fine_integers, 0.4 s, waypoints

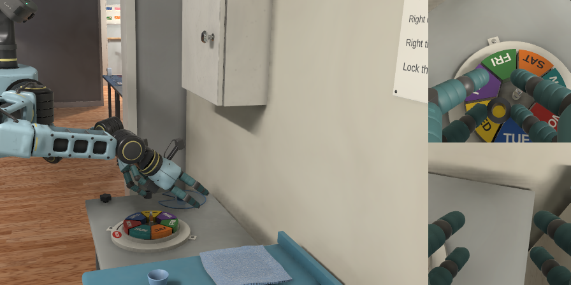R 381 -501 1061, 77 0 -64, 0 -100 0, 58, tips 19 -37 131, 19 37 131, -19 37 131, -19 -37 131. L 388 -232 986, 33 -61 -72, -87 -49 0, 17, tips 19 17 131, 19 -17 131, -19 -18 131, -19 17 131. Base. Camera -174 -1473 1490, 52 82 -26, 85 -53 3
38068,-50111,106058,28443,44,13305,5809,1858,-3727,13136,1857,3702,13092,-1857,3671,13088,-1857,-3690,13062,38813,-23212,98564,22478,-13220,9022,1735,1856,1674,13082,1857,-1681,13074,-1857,-1800,13145,-1857,1739,13117,0,0,0

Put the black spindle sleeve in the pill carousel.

38074,-50064,106055,28444,56,13318,5810,1858,-3681,13134,1857,3686,13095,-1857,3697,13090,-1857,-3688,13056,38064,-27449,96380,21965,-13652,8942,1803,1856,1659,13077,1857,-1800,13080,-1857,-1388,12958,-1857,1384,12978,6,-7,-2
